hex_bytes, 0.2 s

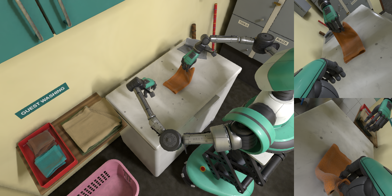R 243 961 889, -4 99 14, -78 5 -63, 0, tips 15 48 121, 21 62 127, 1 56 125, -13 50 121, -27 52 109. L -21 928 675, -1 100 7, -61 5 -79, 54, tips 15 -12 124, 21 -82 125, 4 -82 125, -12 -82 122, -28 -85 109. Base. Camera 1906, -3 83 56, 100 4 0

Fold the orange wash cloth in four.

7F68B079B8977FE805FFF8008008008008008008008008008008008008008008008008008008008008006D9800800800800800800800800800800800800800800800800800800
